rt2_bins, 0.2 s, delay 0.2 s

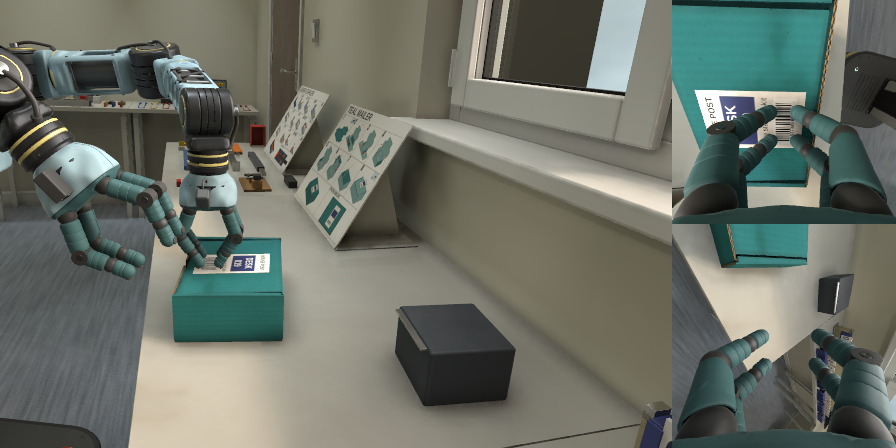R 513 -230 175, 65 7 -75, 75 10 66, 44, tips 18 -23 131, 19 37 132, -19 37 131, -19 -22 131. L 519 -16 86, 1 0 -100, -98 -21 -1, 13, tips 19 14 131, 19 -15 131, -19 -15 131, -19 15 131. Base. Camera 760 -758 397, -6 95 -31, 100 8 6

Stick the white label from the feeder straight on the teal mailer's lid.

0 129 125 131 128 128 128 108 128 127 128 128 129 128 128 129 128 128 127 128 127 131 141 128 128 128 113 128 134 128 128 116 127 128 115 127 128 135 128 128 128 128
